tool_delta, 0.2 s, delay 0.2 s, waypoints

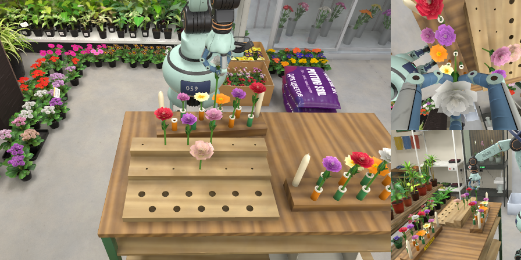R 92 528 846, 0 100 0, -72 0 -69, 10, tips 0 -15 132, 11 7 132, -10 6 132. Base. Camera 820, 2 69 73, 100 -3 0

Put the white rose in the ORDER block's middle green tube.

R500500518500500500496t500501500i498499499m502499499 B500500500
